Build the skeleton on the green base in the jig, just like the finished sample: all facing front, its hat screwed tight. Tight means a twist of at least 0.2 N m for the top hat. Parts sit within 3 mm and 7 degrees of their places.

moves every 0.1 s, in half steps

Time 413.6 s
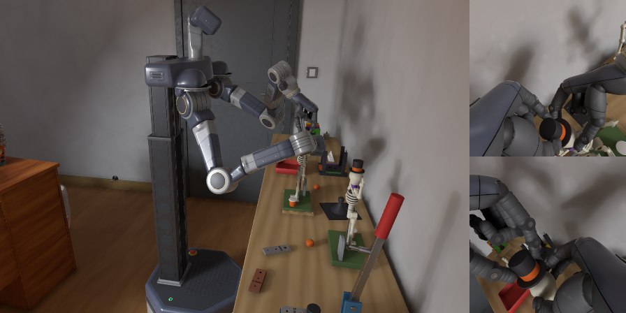C521 R566598547478541588597500525030t515524624i524569625m505567625r490542556l478542551e487618506 L566584548500600498404500526013t515472624i515434626m506455563r489458556l478458551e541586612

L499504503
L499506503
L499506503
L499506503
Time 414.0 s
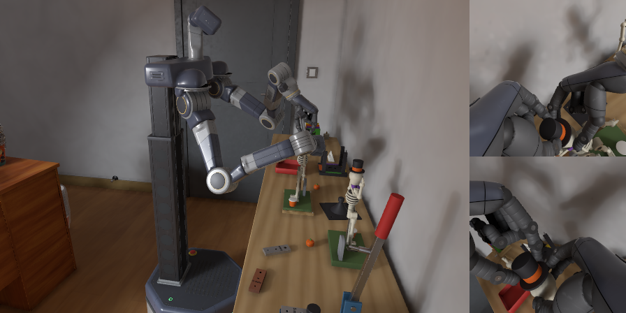C521 R566598547478541588597500525030t515524624i524569625m505567625r490542556l478542551e487618506 L566585548500600497404501527013t515472624i515434626m506455563r489458556l478458551e541587613

L496506502
hold
L499500503
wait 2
Lt501491498i502509498m500500501r500500501l500500501
Lt500502500i500498500m500500502r500501502
Lt500505500i500495500m500500503r500501502l500501502
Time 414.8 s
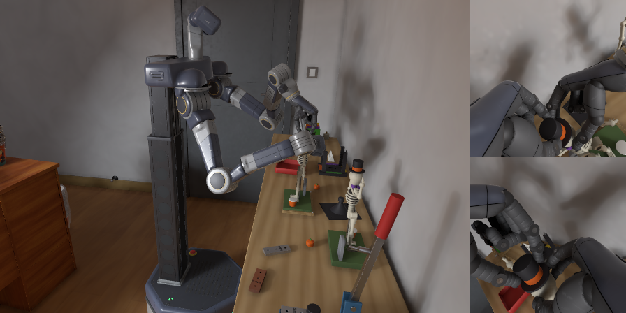C521 R566598547478541588597500525030t515524624i524569625m505567625r490542556l478542551e487618506 L566586548500600497404501527014t515473624i515434626m507455564r490458557l478458552e540588613

Lr500500502
Lm500500502r500500502l501501502
Lm500500502r500500502
hold
Lt500496500i500505500m500500502r500500501l500500501
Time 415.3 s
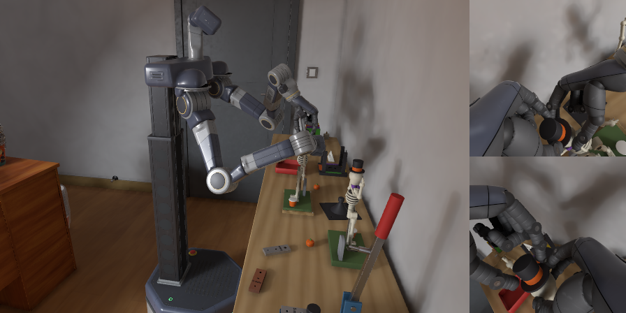C521 R566598547478541588597500525030t515524624i524569625m505567625r490542556l478542551e487618506 L566586548500600498404501527020t514477624i515429626m507455568r490459560l478460554e540588613

Lt501489498i501511498r500500501
Lt501484497i502516497
Lt498485497i502514497l501500501
Lr500500501
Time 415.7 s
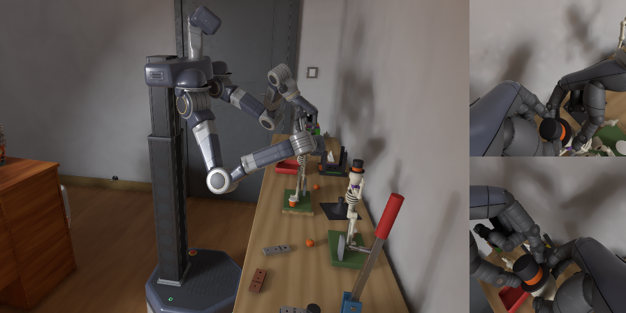C521 R566598547478541588597500525030t515524624i524569625m505567625r490542556l478542551e487618506 L566586548500600498404501527013t514473624i515434626m507455569r490459561l478460555e540588613

Lt497486497i503514496m500500501
Lt497485497i504514496
Lt497484497i505515496
Lt497483497i504515496
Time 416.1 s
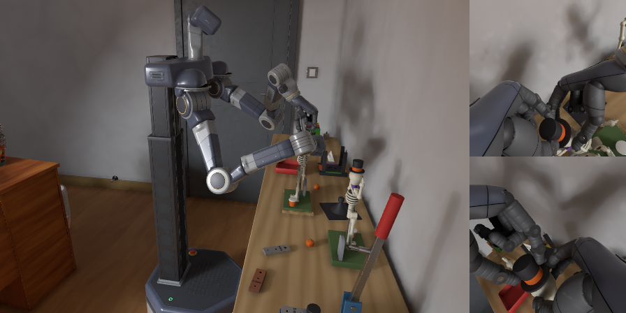C521 R566598547478541588597500525030t515524624i524569625m505567625r490542556l478542551e487618506 L566586548500600497404501526011t509472625i520435626m507455570r490459562l479460556e540588613

Lt498482497i503516496
Lt500482497i501516496
Rt503534487i498479493m500485494r500501500 Li499516495
Lt497497500i503503500
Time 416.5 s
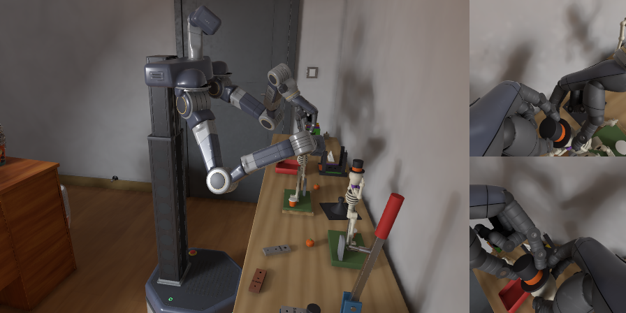C521 R566598547478541588597500525030t515524624i524569625m505567625r490543556l478542551e487618506 L566586548500600498404501526004t502467624i528439626m507455570r490459562l479460556e540588613

Lt496500500i504500500
Lt495501500i504498500
Lt499504500i501496500
Lt506507500i494493500
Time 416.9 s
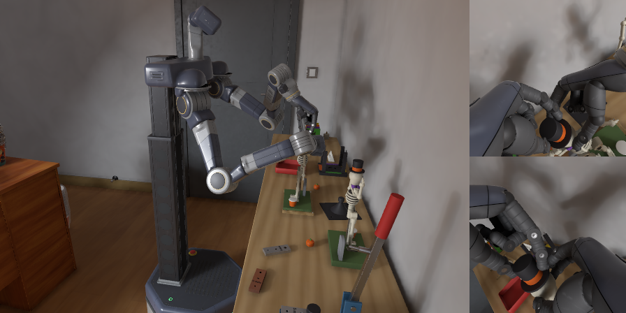C521 R566598547477541588597500525030t514524624i525569625m506567625r490543556l478542551e487618506 L566586548500600498404501526007t497468625i532438626m507455570r490459562l479460556e540588613

Lt513508500i487492500
Lt515507499i485494499
Lt511502499i490499499
Lt505494499i496507499
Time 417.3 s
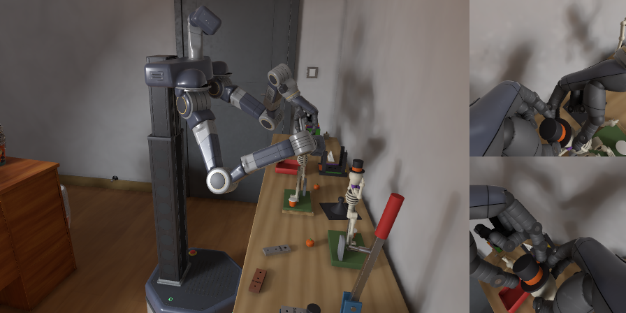C521 R566598547477541588597500525030t514524624i525569625m506567625r490543556l478542551e487618506 L566586548500600498404501527018t513476624i516430625m507455570r490459562l479460556e540588613

Lt502487498i500513498
Lt501485497i501515497
Lt498486497i502514497
Rt505534487i496479493 Li503514497
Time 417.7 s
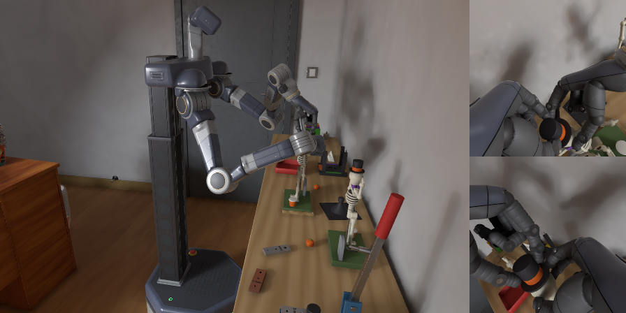C521 R566598547477541588597500525030t514524624i525569625m506567625r490543556l478542551e487618506 L566586548500600497404501527013t514473624i515434626m507455570r490459562l479460556e540588613

Lt497485497i504514496
Lt497484497i505515496
Lt497483497i504515496
Lt498483497i503516496
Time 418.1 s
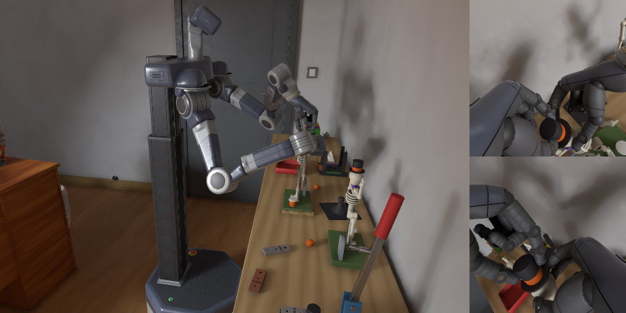C521 R566598547478541588597500525030t515524624i523569625m506567625r490543556l478542551e487618506 L566586548500600497404501526011t507471625i521436626m507455570r490459562l479460556e540588613

Lt500482497i502516495
Lt501482497
Li498515495
Lt496499500i503501500
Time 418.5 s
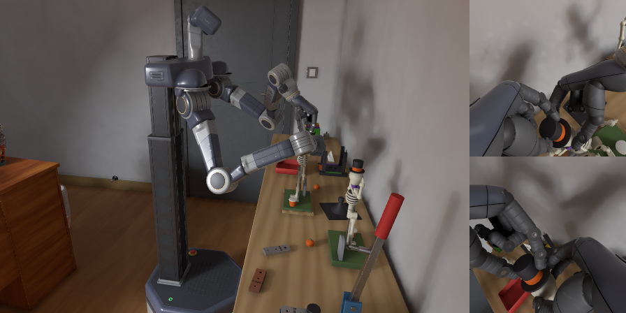C521 R566598547478541588597500525030t515524624i523569625m506567625r490543556l478542551e487618506 L566586548500600498404501526004t501466624i528439626m507455570r490459562l479460556e540588613

Lt495502500i505499500
Lt497503500i503498500
Lt503505500i498494500
Lt510508500i490492500
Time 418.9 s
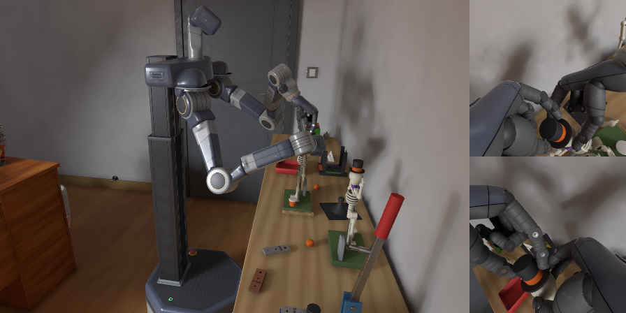C521 R566598547477541588597500525030t515524624i523569625m506567625r490543556l478542551e487618506 L566586548500600498404501526008t498469624i531437626m507455570r490459562l479460556e540588613

Lt515508500i486493500
Lt513504500i488497500
Lt507497499i493504499
Lt503489498i498511498
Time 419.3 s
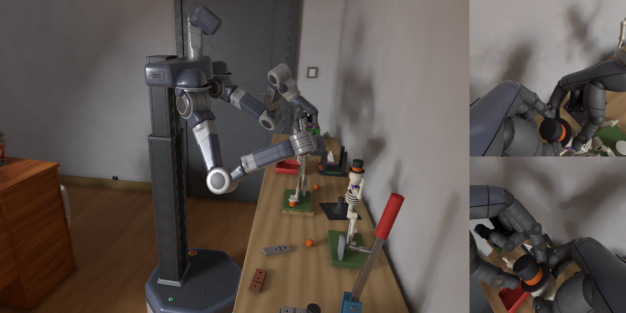C521 R566598547478541588597500525030t515524624i523569625m506567625r490543556l478542551e487618506 L566586548500600498404501527017t514475624i516431626m507455570r490459562l479460556e540588613

Lt502485497i501515497
Lt499486497i502514497
Lt498486497i503514497
Lt497486496
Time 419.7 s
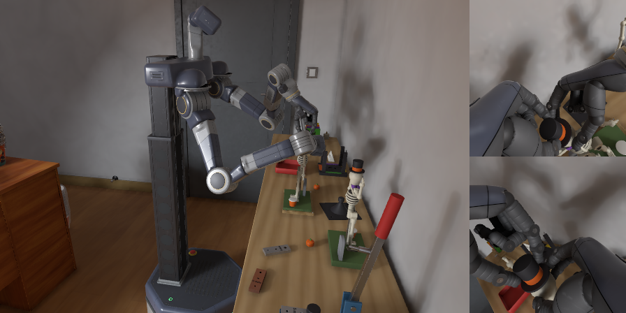C521 R566598547478541588597500525030t515524624i523569625m506567625r490543556l478542551e487618506 L566586548500600497404501527013t513473624i516434626m507455570r490459562l479460556e540588613

Lt497485497i504514496
Lt497484497i504515496
Lt498483497i504515496
Lt499482497i503516496
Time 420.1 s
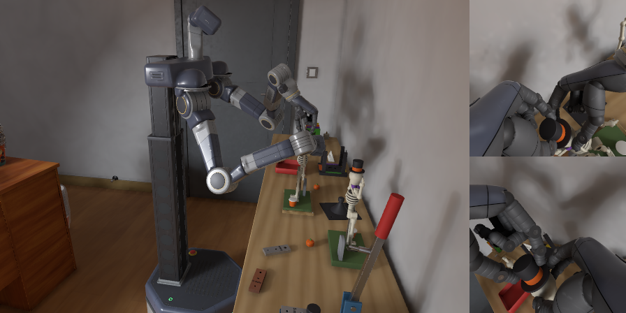C521 R566598547478541588597500525030t515524624i523569625m506567625r490543556l478542551e487618506 L566586548500600497404501526010t506471624i522436626m507455570r490459562l479460556e540588613

Li501516496
Lt502483498i499516496
Lt497497500i503502499
Lt495500500i504499499
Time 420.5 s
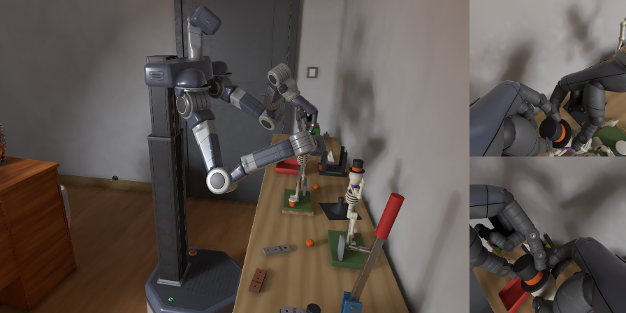C521 R566598547478541588597500525030t515524624i523569625m506567625r490543556l478542551e487618506 L566586548500600497404501526004t500467624i529440626m507455570r490459562l479460556e540588613

Lt496502500i504498500
Lt500504500i499496500
Lt508507500i493493500
Lt514508500i487492500
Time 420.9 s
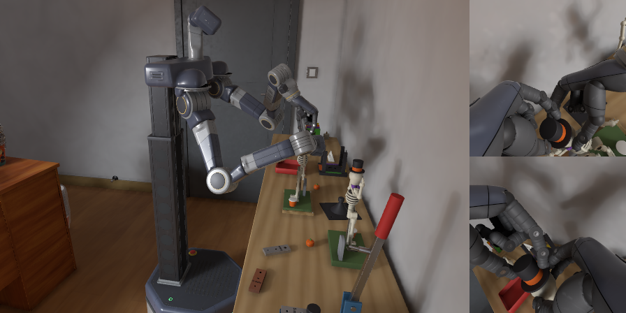C521 R566598547477541588597500525030t515524624i523569625m506567625r490543556l478542551e487618506 L566586548500600498404501526010t500471625i529435626m507455570r490459562l479460556e540588613

Lt514507500i486494500
Lt510500499i491500499
Lt505492498i497509498
Lt502486497i500515497
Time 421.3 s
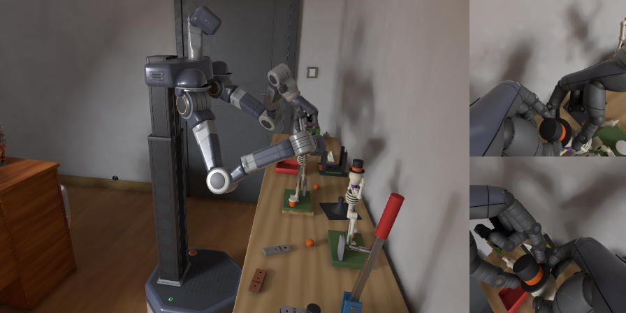C521 R566598547478541588597500525030t515524624i523569625m506567625r490543556l478542551e487618506 L566586548500600498404501527015t514474624i515433625m507455570r490459562l479460556e540588613

Lt499485497i502515497
Lt498486497
Lt498486497i504514497
Lt498485496i504514496
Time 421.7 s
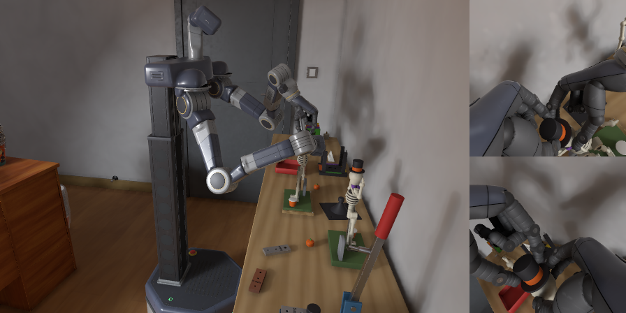C521 R566598547478541588597500525030t515524624i523569625m506567625r490543556l478542551e487618506 L566586548500600497404501527013t512473624i517435626m507455570r490459562l479460556e540588613

Lt497484497i504515496
Lt498483497i504515496
Lt499482497i503515496
Lt500482498i501516496
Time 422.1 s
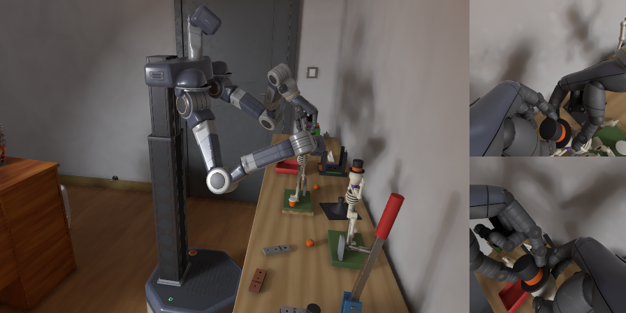C521 R566598547478541588597500525030t515524624i523569625m506567625r490543556l478542551e487618506 L566586548500600497404501526008t505470624i525437626m507455570r490459562l479460556e540588613

Lt502483498i499516496
Lt497497500i503503500
Lt496500500i503500500
Lt496501500i504498500
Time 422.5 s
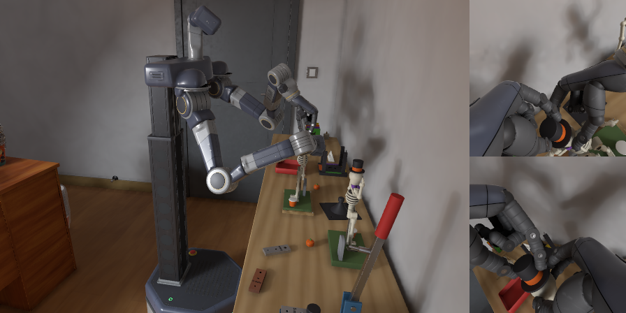C521 R566598547478541588597500525030t515524624i523569625m506567625r490543556l478542551e487618506 L566586548500600498404501526005t499468625i530440626m507455570r490459562l479460556e540588613

Lt498502499i501497499
Lt505506499i496494499
Lt512508500i489492500
Lt515508500i486493500
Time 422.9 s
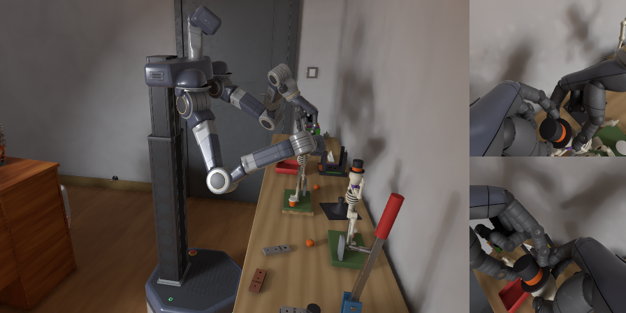C521 R566598547478541588597500525030t515524624i523569625m506567625r490543556l478542551e487618506 L566586548500600498404501527013t503473624i526433626m507455570r490459562l479460556e540588613

Lt512503500i489498500
Lt506495499i494505499
Lt503488498i499513498
Lt501485497i501515497
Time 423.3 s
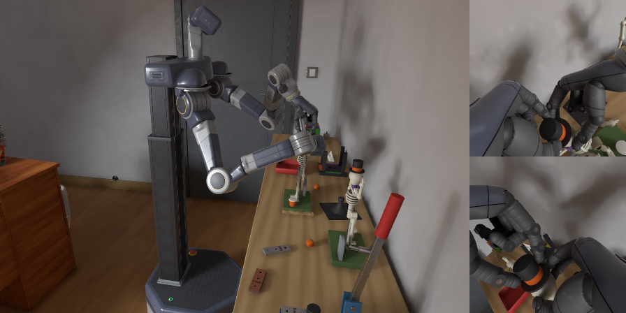C521 R566598547478541588597500525030t515524624i523569625m506567625r490543556l478542551e487618506 L566586548500600498404501527014t514473624i515434625m507455570r490459562l479460556e540588613

Lt498486497i502514497
Li503514497
Lt497485496i504514496
Li504514496
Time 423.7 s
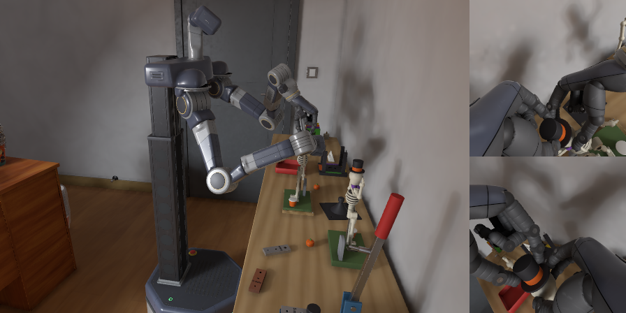C521 R566598547478541588597500525030t515524624i523569625m506567625r490543556l478542551e487618506 L566586548500600497404501527013t512473624i517435626m507455570r490459562l479460556e540588613

Lt497483497i504515496
Lt498482497i504515496
Lt499482498i503516496
Lt501482498i501516496
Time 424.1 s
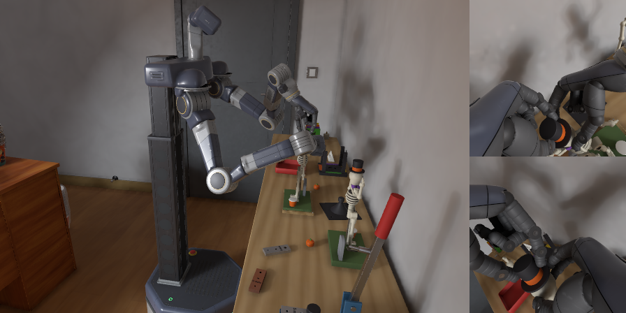C521 R566598547478541588597500525030t515524624i523569625m506567625r490543556l478542551e487618506 L566586548500600497404501526008t504469624i525437626m507455570r490459562l479460556e540588613

L499500503i499516496
Lt496498499i503502499
Lt495501499i504499499
Lt496503500i503497500
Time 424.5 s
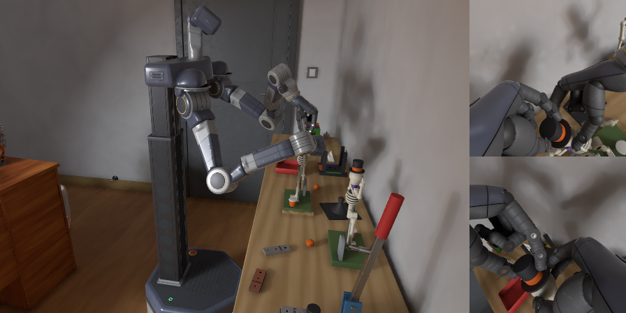C521 R566598547477541588597500525030t515524624i523569625m506567625r490543556l478542551e487618506 L566586548500600498404501526004t498467624i531440626m507455570r490459562l479460556e540588613

Lt501506500i498495500
Lt509508500i491492500
Lt515508500i486492500
Lt514506500i487495500
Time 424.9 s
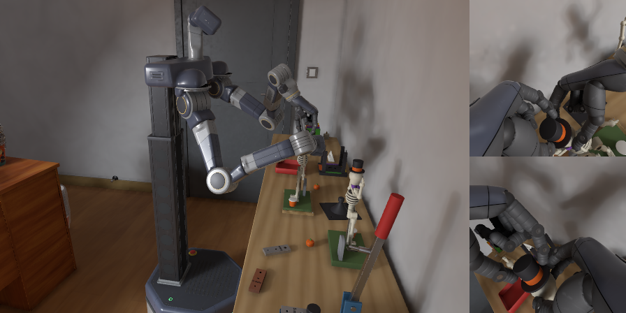C521 R566598547478541588597500525030t515524624i523569625m506567625r490543556l478542551e487618506 L566586548500600498404501527016t506474624i523431626m507455570r490459562l479460556e540588613

Lt509498499i493502499
Lt504490498i498510498
Lt502485497i501515497
Lt499486497i502515497
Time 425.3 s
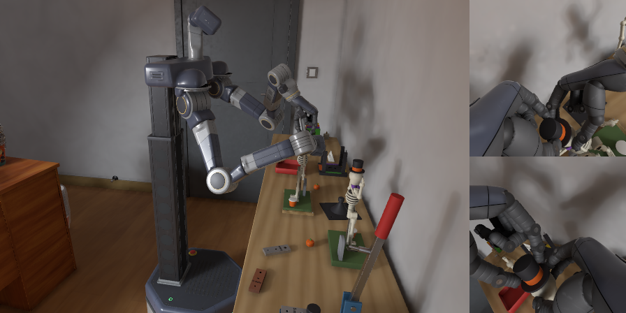C521 R566598547478541588597500525030t515524624i523569625m506567625r490543556l478542551e487618506 L566586548500600498404501527013t514473624i515434625m507455570r490459562l479460556e540588613

Lt498486497
Lt497486497i503514497
Rt503534487m500485494 Lt497485497i504514496
Lt497484497i504515496
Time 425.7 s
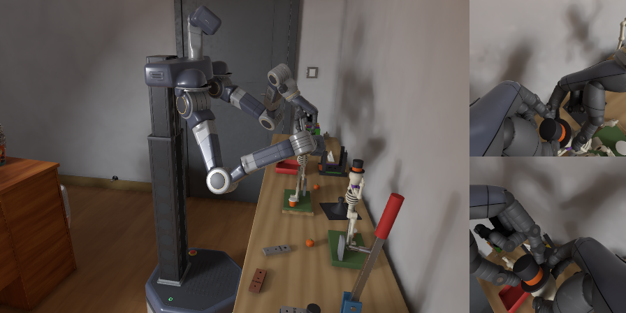C521 R566598547478541588597500525030t515524624i523569625m506567625r490543556l478542551e487618506 L566586548500600497404501527012t510472624i518435626m507455570r490459562l479460556e540588613

Lt498483497i504515496
Lt499482497i503516496
Li501516496
Lt502483498i499516496
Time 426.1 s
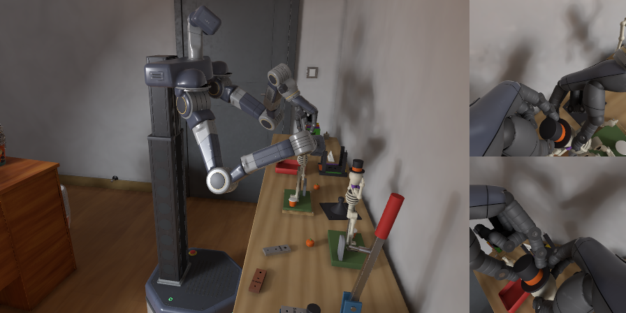C521 R566598547478541588597500525030t515524624i523569625m506567625r490543556l478542551e487618506 L566586548500600497404501526006t503468624i526438626m507455570r490459562l479460556e540588613

Lt497497500i503503500
Lt495500500i504500500
Lt495501499i504498499
Lt499503500i500496500
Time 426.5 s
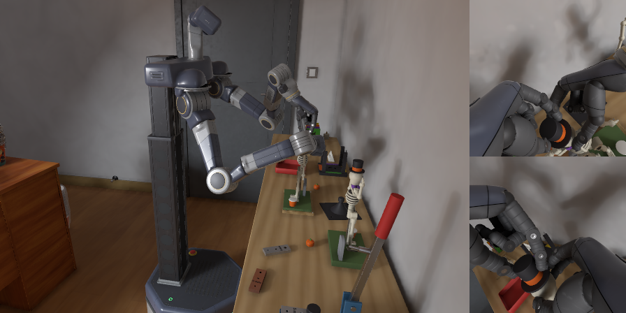C521 R566598547477541588597500525030t515524624i523569625m506567625r490543556l478542551e487618506 L566586548500600498404501526005t497468624i531439626m507455570r490459562l479460556e540588613

Lt506507500i494493500
Lt513508500i488492500
Lt515507500i486494500
Lt511502499i490499499
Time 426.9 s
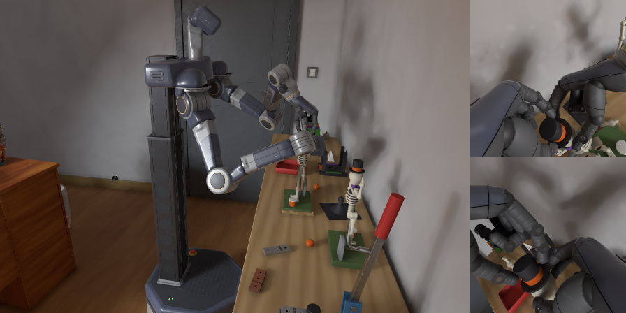C521 R566598547477541588597500525030t515524624i523569625m506567625r490543556l478542551e487618506 L566586548500600498404501527017t509475624i520430626m507455570r490459562l479460556e540588613

Lt506494499i496507499
Lt503486498i500514498
Lt501485497i501515497
Lt498486497i502514496
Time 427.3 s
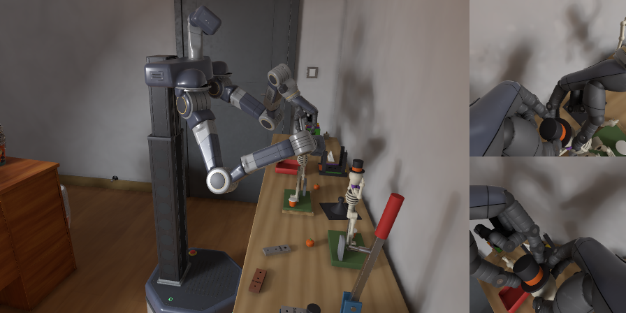C521 R566598547477541588597500525030t515524624i523569625m506567625r490543556l478542551e487618506 L566586548500600497404501527013t514473624i515434626m507455570r490459562l479460556e540588613

Li503514496
Lt497485497i504514496
Lt497484497i504514496
Lt497483497i504515496
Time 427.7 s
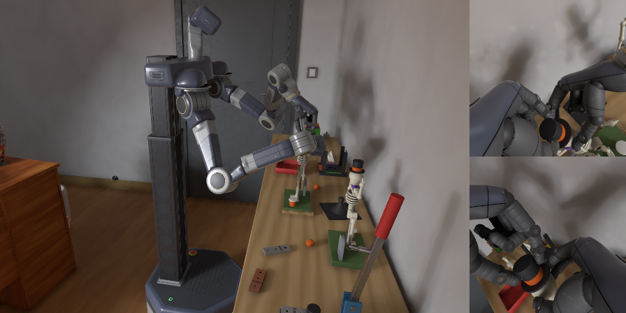C521 R566598547477541588597500525030t515524624i523569625m506567625r490543556l478542551e487618506 L566586548500600497404501527012t510472624i519435626m507455570r490459562l479460556e540588613

Lt498483497i504516496
Lt500482497i503516496
Lt501483498i500516496
Lt503484498i498515496
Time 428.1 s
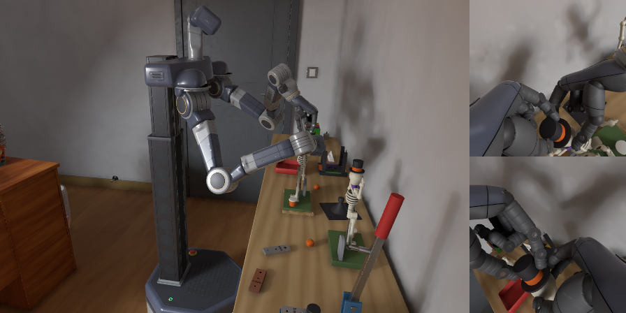C521 R566598547478541588597500525030t514524624i523569625m506567625r490543556l478542551e487618506 L566586548500600498404501526005t502467624i527439626m507455570r490459562l479460556e540588613

Lt496499500i503501500
Lt495502499i505499499
Lt497503499i503497499
Lt503506500i497494500
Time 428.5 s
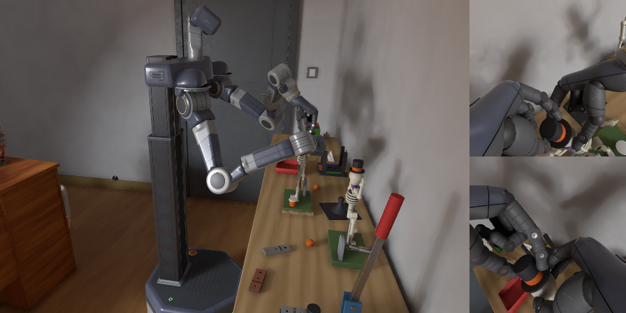C521 R566598547477541588597500525030t514524624i523569625m506567625r490543556l478542551e487618506 L566586548500600498404501526006t497468624i532439625m507455570r490459562l479460556e540588613

Lt510508500i490492500
Rt505534487 Lt515508500i486493500
Lt513504500i488497500
Lt508497499i494504499
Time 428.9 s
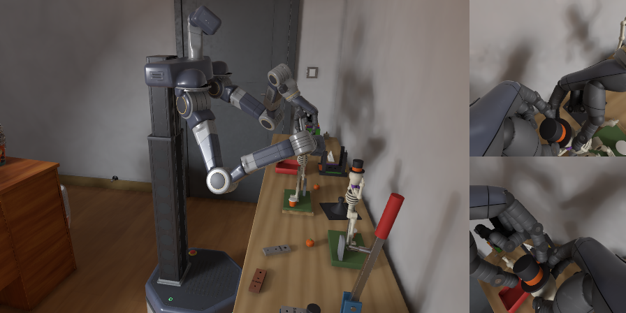C521 R566598547477541588597500525030t515524624i523569625m506567625r490543556l478542551e487618506 L566586548500600498404501527018t512476624i518430626m507455570r490459562l479460556e540588613

Lt503489498i498511498
Lt502485497i501515497
Lt499486497i502514497
Lt498486497
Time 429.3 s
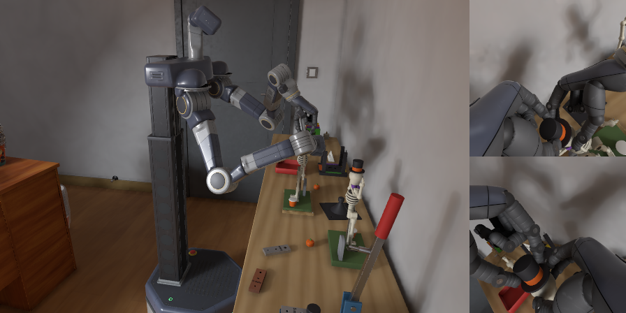C521 R566598547478541588597500525030t515524624i523569625m506567625r490543556l478542551e487618506 L566586548500600498404501527013t514473624i515434626m507455570r490459562l479460556e540588613

Lt497486497i503514496
Lt497485497i504514496
Lt497484497i505515496
Lt498483497i504516496
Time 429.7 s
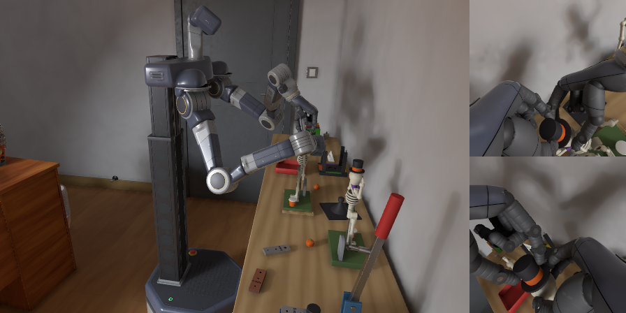C521 R566598547478541588597500525030t515524624i523569625m506567625r490543556l478542551e487618506 L566586548500600497404501526011t508472624i520435626m507455570r490459562l479460556e540588613

Lt499482497i503516496
Lt501482498i501516496
Li499515496
Lt497498500i502502500
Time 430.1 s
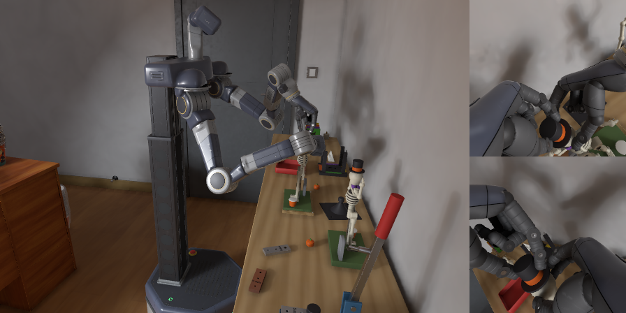C521 R566598547478541588597500525030t515524624i523569625m506567625r490543556l478542551e487618506 L566586548500600498404501526004t501466624i529440626m507455570r490459562l479460556e540588613

Lt495501500i503499500
Lt496502500i503498500
Lt501504500i500495500
Lt508507500i493493500
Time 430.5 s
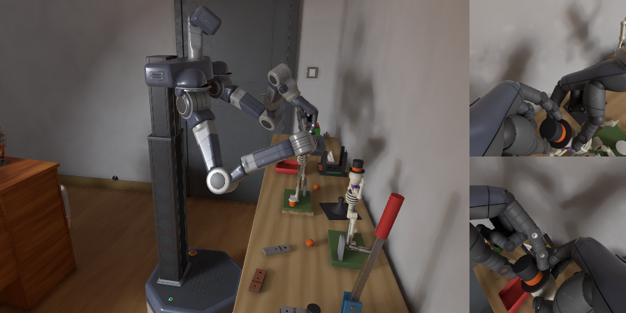C521 R566598547477541588597500525030t515524624i523569625m506567625r490543556l478542551e487618506 L566586548500600498404501526007t497469625i531438626m507455570r490459562l479460556e540588613

Lt514508500i487492500
Lt514506499i486495499
Lt509500499i491501499
Lt505492498i497509498
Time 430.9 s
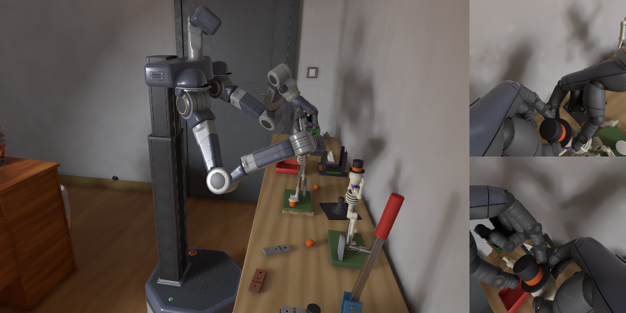C521 R566598547478541588597500525030t515524624i523569625m506567625r490543556l478542551e487618506 L566586548500600498404501527017t513475624i516431625m507455570r490459562l479460556e540588613

Lt502486498i500514498
Lt499485497i502515497
hold
Lt498486496i503514496
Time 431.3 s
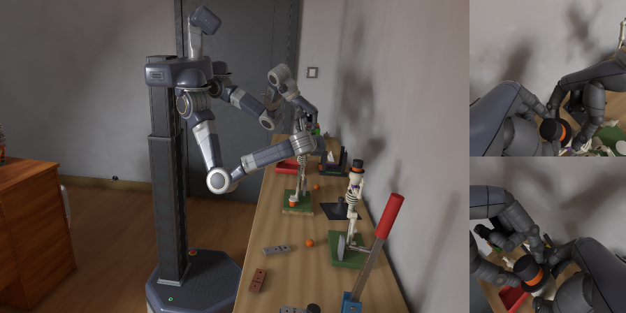C521 R566598547478541588597500525030t515524624i523569625m506567625r490543556l478542551e487618506 L566586548500600497404501527013t513473624i515434626m507455570r490459562l479460556e540588613

Lt498485497i504514496
Lt498484497i505515496
Lt498483497i505515496
Lt498482497i503516496
